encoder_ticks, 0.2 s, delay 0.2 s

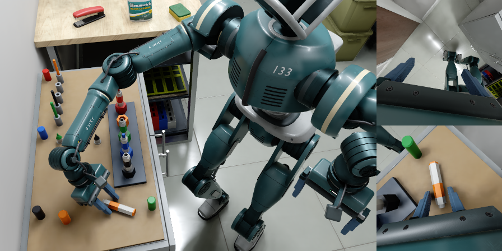R joints 74 23 -87 48 -68 80 -97, 560 -131 27, -22 44 -87, 90 44 0, 39. L joints -2 110 23 130 -62 92 -135, 298 320 276, 0 0 -100, 0 -100 0, 110. Torso joints 377. Base. Camera 751 322 939, -48 -43 -77, -70 71 4
2895,2308,1054,2590,1272,2959,947,39,2023,3299,2309,3523,1347,3096,508,110,377,0,0,2048

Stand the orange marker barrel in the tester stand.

2895,2308,1054,2590,1272,2959,948,0,2023,3299,2309,3523,1347,3096,508,110,377,0,0,2048
